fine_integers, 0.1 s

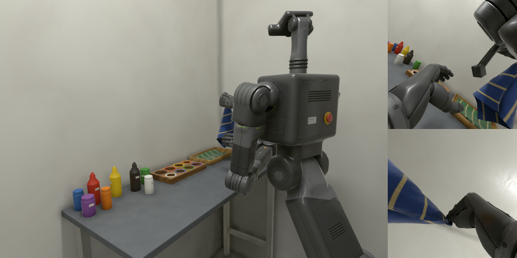R 532 -103 390, 73 -66 14, 64 75 17, 0, tips 10 49 122, 22 45 124, 0 53 128, -13 47 122, -28 49 110. L 384 -20 191, 96 -21 -17, -26 -90 -34, 78, tips 15 0 124, 21 -93 125, 4 -93 125, -13 -94 122, -28 -94 107. Base. Camera -572 827 448, 84 -53 -16, -54 -84 -3
53192,-10328,38994,6336,13001,-4623,0,1032,4938,12214,2159,4508,12388,41,5345,12757,-1256,4685,12178,-2779,4911,10967,38446,-1978,19095,-22482,6529,-19611,7797,1465,-14,12419,2130,-9331,12539,377,-9292,12541,-1291,-9394,12151,-2769,-9446,10707,0,0,0

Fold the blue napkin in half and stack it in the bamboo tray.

53043,-9651,39252,6709,12971,-4891,0,1958,7624,10637,1833,2969,11582,481,3878,12037,-1254,4750,12177,-2769,4952,10967,38492,-2025,19305,-22181,6250,-19693,7589,1472,-79,12417,2130,-9231,12539,384,-9228,12542,-1291,-9294,12151,-2759,-9460,10738,-3,8,1
